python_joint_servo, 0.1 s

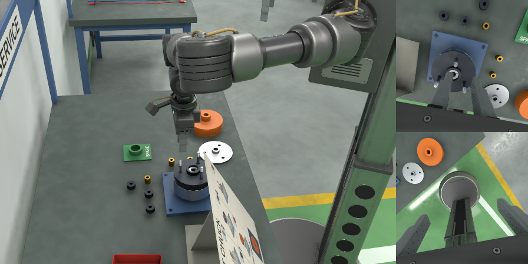R joints 115 14 -72 143 -83 34 -134, 298 -101 411, 0 0 -100, 0 -100 0, 110. L joints 99 52 -117 121 -70 -5 2, 426 349 183, 0 0 -100, 43 -90 0, 30. Torso joints 896. Base. Camera 130 1256 957, 21 -76 -61, -96 -29 3
right.servo_j([2.011, 0.243, -1.251, 2.500, -1.447, 0.587, -2.347])
right.gripper.move(0.110)
left.servo_j([1.734, 0.909, -2.042, 2.107, -1.226, -0.088, 0.032])
left.gripper.move(0.030)
torso.move(0.896)
base.move(0.000, 0.000, 0.000)

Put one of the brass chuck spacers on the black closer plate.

right.servo_j([2.012, 0.242, -1.250, 2.500, -1.446, 0.588, -2.346])
left.servo_j([1.689, 0.833, -2.038, 1.895, -1.189, -0.044, -0.093])
